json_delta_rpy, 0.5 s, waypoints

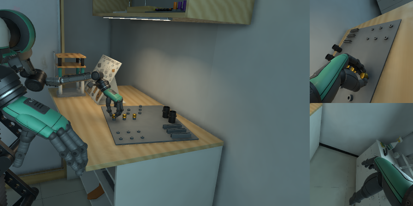R 401 -548 1035, 0 0 -100, 100 0 0, 96, tips 15 -12 123, 21 106 124, 4 106 125, -13 107 122, -28 104 102. L 483 281 840, 4 -1 -100, -91 41 -4, 14, tips 15 -30 124, 24 -59 125, 7 -60 126, -10 -40 61, -21 -40 56. Base. Camera 540 -1001 1303, 11 95 -29, 99 -9 8

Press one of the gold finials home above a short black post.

{"right": {"position": {"x": -0.1, "y": 0.2, "z": 0.2}}, "left": {"position": {"x": -6.0, "y": 10.9, "z": 24.9}, "rotation": {"roll": 0.0, "pitch": 0.1, "yaw": 1.7}, "grip": 0.00, "thumb": {"thumb_x": 0.1, "thumb_y": -6.9, "thumb_z": -1.7}, "index": {"index_x": -0.7, "index_y": 3.3, "index_z": -1.0}, "middle": {"middle_x": -0.3, "middle_y": 4.4, "middle_z": -2.3}, "ring": {"ring_x": 0.0, "ring_y": -1.0, "ring_z": -3.6}, "little": {"little_x": -0.3, "little_y": -0.4, "little_z": -2.8}}, "base": {"forward": 0.1, "left": -0.2, "turn_left": 0.0}}
